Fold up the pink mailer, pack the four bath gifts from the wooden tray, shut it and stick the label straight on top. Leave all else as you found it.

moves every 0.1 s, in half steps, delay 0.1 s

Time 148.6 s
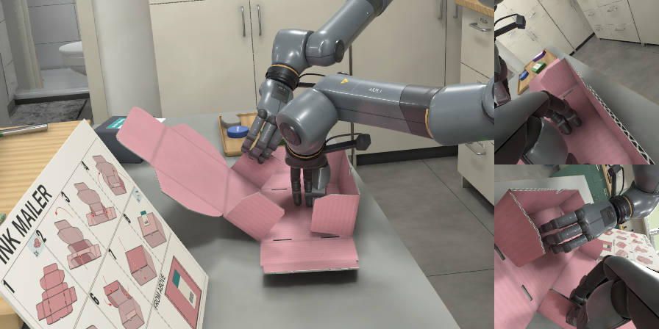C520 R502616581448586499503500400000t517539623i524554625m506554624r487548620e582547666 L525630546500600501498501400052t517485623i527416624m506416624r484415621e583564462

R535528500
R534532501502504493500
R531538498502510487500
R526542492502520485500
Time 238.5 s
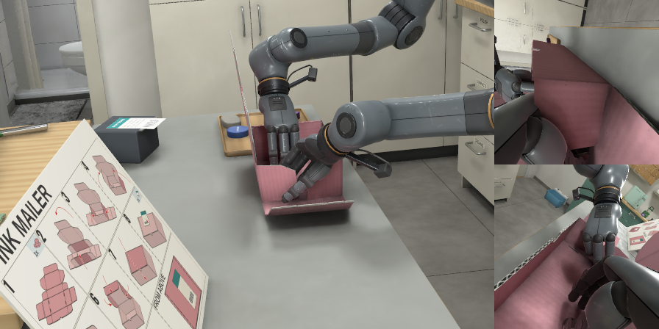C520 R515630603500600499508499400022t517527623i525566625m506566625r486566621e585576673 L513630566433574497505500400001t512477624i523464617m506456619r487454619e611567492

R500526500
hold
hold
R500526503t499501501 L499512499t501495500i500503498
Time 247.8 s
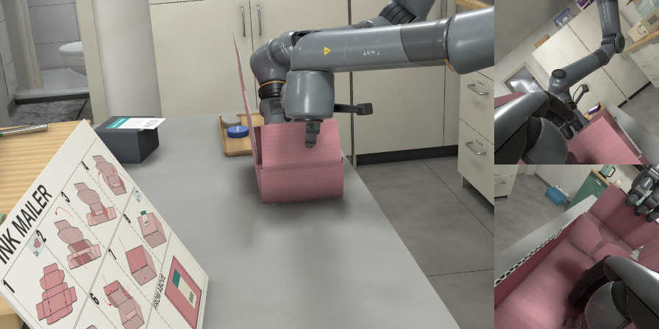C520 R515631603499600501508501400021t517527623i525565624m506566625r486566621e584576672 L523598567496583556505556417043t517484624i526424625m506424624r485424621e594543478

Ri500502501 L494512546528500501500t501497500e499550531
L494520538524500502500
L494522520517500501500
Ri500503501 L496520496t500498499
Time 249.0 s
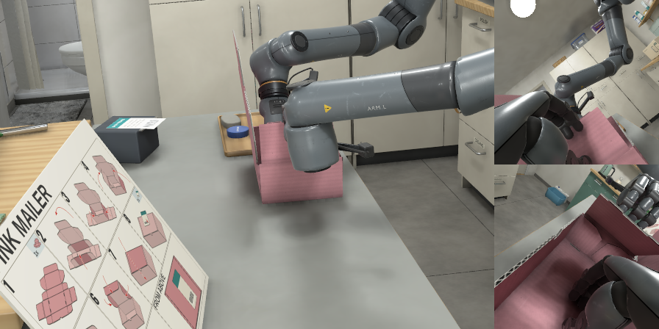C520 R515631603499600501507501400023t517527624i525568625m506566625r486566621e584576672 L523606567495570572504572431039t517480623i526424625m506424624r485424621e596556485

Ri500498500 L494534500496500498500t500501500
Rt498502499 L494530505496500498500t500497500e488504505
L496524507496500498500
hold
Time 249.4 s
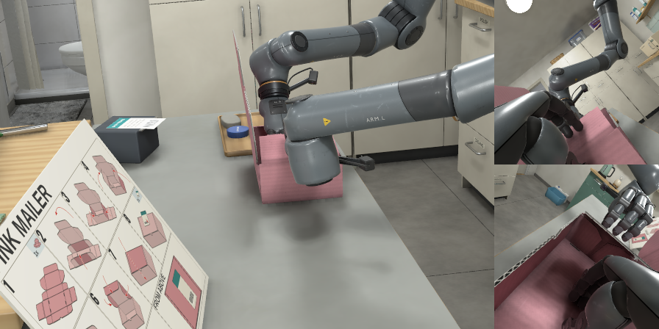C520 R515631603500600501507501400022t517527624i525567625m506566625r486566621e584576672 L523612567495571570504570429045t517484624i526424625m506422625r485424621e595558487

Lm500503500
Rt498503500 Lt500499500
Lm500504500
Ri500499500 L493506504487500498500i500505500m500501500r500505500
L491508511465502497500
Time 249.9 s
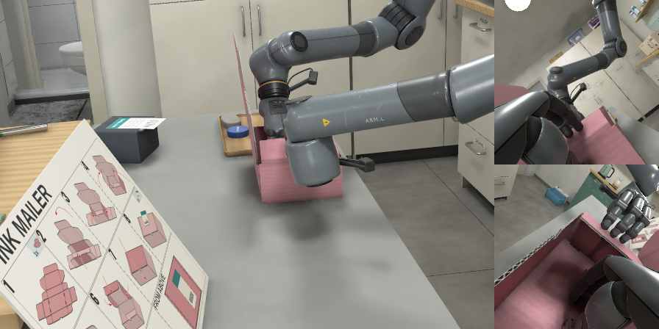C520 R515631603500600501507501400023t517527623i525566625m506566625r486566621e584576672 L523612567495572570504570428044t517483624i526424625m506422625r485424621e595558487

Rt498504500 L490510512451500497500i500505500m500499500
L490510510448500497500t500492499i500502500m500502500r500502500
L490510507448500497500
L491512505448500497500t500492499i500502500m500504500r500502500e445436494
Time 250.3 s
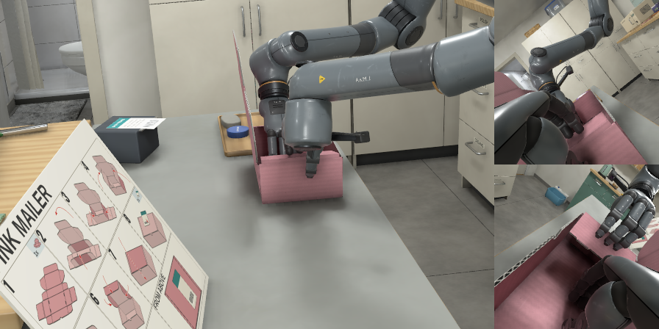C520 R515631603500600501507501400022t517527624i525566625m506566625r486566621e584576672 L522615569498590543505543410040t517482624i526428625m506423625r485429621e588548482

L490512507448498500500i500504499m500504499r500503500
L491514508449498501500i500504499r500503500
Rt499504499i500500499 L490518510450500503500i500504499m500503499r500503500
L488524508452500507500t500496499i500502500m500502500
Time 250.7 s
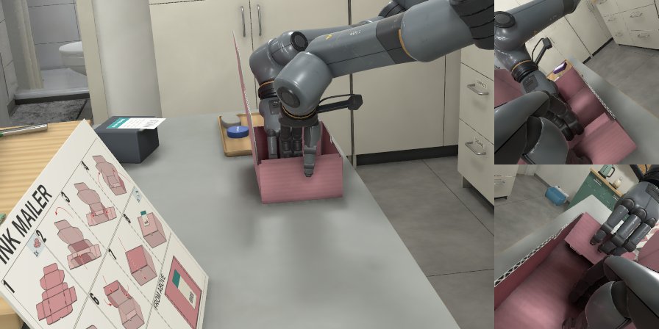C520 R515631603500600501507501400022t517527624i525566625m506566625r486566621e584576672 L522617569499600506506506400030t517476623i526431624m506427624r486432621e577537483

L486528502468500513500t500495499i500502500
L487532498497502517500t500493499i500502500m500501500
Ri500500501 L487534495516502518500t500492499m500502500r500501500
Rt498502500 L486532491526502519500t500490498i500503500
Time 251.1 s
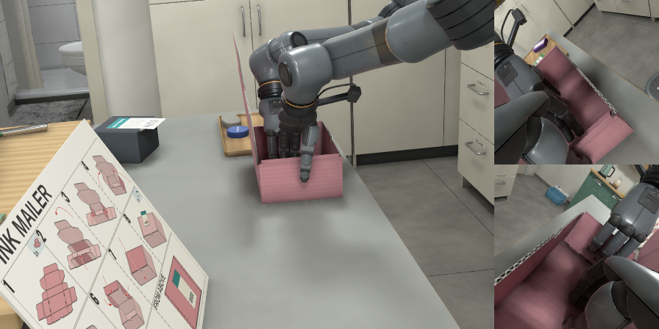C520 R515631603500600501507501400021t517528623i525566624m506566625r486566621e584576672 L520622569490598484506485401029t517476623i525433624m506429624r486434621e573539487

L486528491523502516500t500489498i500504500m500502500
L489520494t500488498m500502500r500501500
Rt499503500i500502500 Lt500488498i500507499m500502500
L490512498t501487497m500503499r500502500
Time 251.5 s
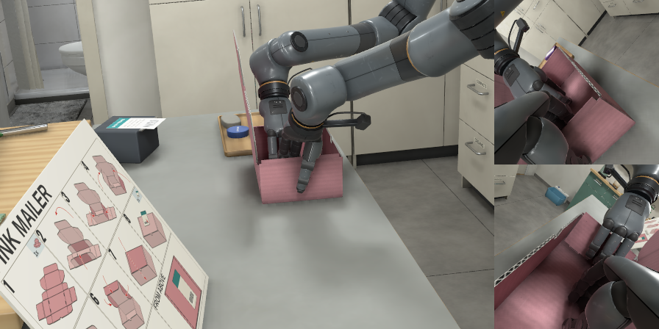C520 R515631603499600501507501400021t517527623i525565625m506566625r486566621e584576672 L519625569479598498506500400025t517474623i525433624m506432624r486435621e578540484

Lt500491498i500505499m500501500
Lt500494499i500503499m500499500
Lt500497500i500501500
L490512498501500499500t500490498i500506499m500501500
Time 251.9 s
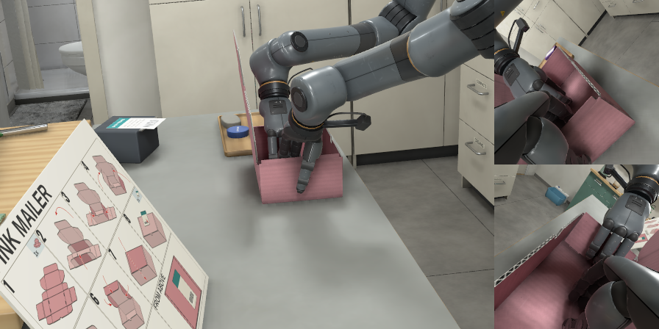C520 R515631603499600501508501400022t517527623i525566624m506566625r486566621e584576672 L519625569479598498506500400024t517474623i525433624m506433624r486436621e578540484

L490512495503500500500t501481495i499510497m500503499
Rt499503501i500501501 L492512491506500500500t501480494m500504499
L492512491507500499500t501479494i499512497m500504499r500501500
L492512494508500500500i499513497m500505499r500502500
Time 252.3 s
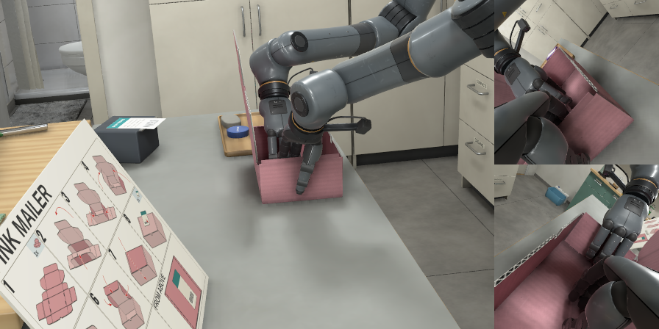C520 R515631603499600501507501400022t517527624i525566625m506566625r486566621e584576672 L518626568479598501506503400019t516470622i525434624m506434623r486436621e579540483

L492510494513500499500t502482495i499514496r500504499
L493508493520500498500t503482494m500505498
Rt499503499 L493508490527500500500t503482494i499514495m500505498r500505498
Ri500500499 L492508491523500501500t503482494i499515495m500506498
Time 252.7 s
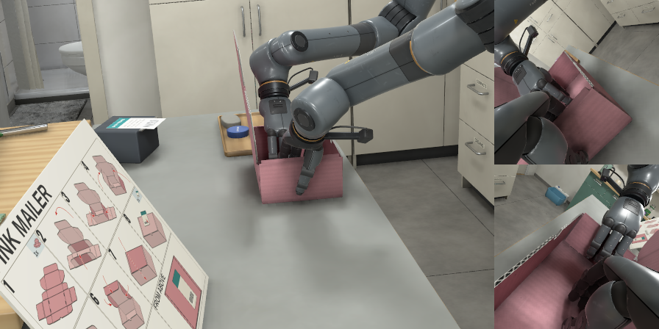C520 R515631603499600501507501400022t517528624i525567625m506566625r486566621e584576672 L518626567478597513506514401015t516467621i525435624m506435624r486436621e580538482

Ri500499499 L492506494513500502500
Rt499503499 L492504497506498500500t504483494i499516494m500507497
hold
Lt504482494i499517494m500508496r500507498
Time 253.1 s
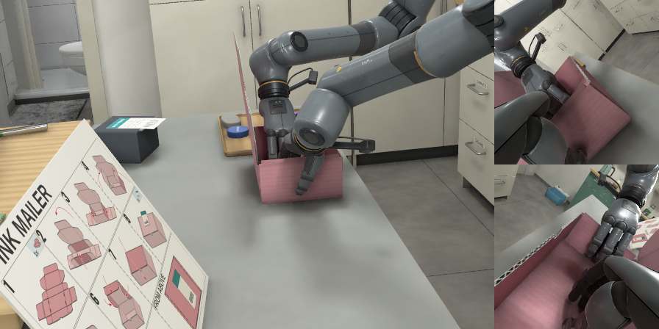C520 R515631603499600501507501400021t517528623i525566624m506566625r486566621e584576672 L518626566478595520506522403013t516465621i525435624m506435624r486436621e582539481

Lt504481493
L492504500t504480493i499518493m500508496
Lr501508497
Rt499502500
